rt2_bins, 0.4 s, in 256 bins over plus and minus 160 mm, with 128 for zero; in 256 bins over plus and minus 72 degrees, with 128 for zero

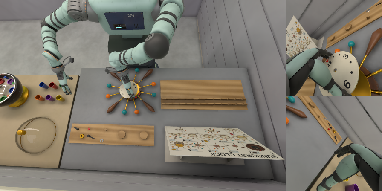R 379 -364 840, 0 -1 -100, 99 11 0, 81, tips 13 -10 103, 18 89 104, 3 90 105. L 393 -5 822, 2 0 -100, -88 -48 -2, 81, tips 13 20 98, 18 -98 100, 4 -98 102. Base. Camera 731 146 1619, -35 -7 -93, -4 100 -6

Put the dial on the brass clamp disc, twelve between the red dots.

0 128 128 128 128 128 128 0 128 128 128 128 128 128 128 128 128 110 130 126 128 128 134 0 128 128 128 128 128 128 128 128 128 128 128 128
